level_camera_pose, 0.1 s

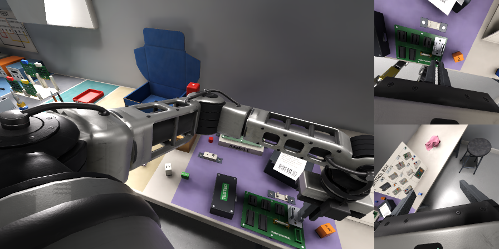R 520 67 -162, 63 74 23, 34 0 -94, 110. L 294 430 178, 0 100 0, 94 0 -35, 8. Base. Head 48 40. Camera 1345, 0 64 77, 100 0 0
R630517210563574523534500406110 L573607294500600500594500465008 B500500500 E500500

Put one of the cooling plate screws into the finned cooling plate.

L573610294500600500594500465000
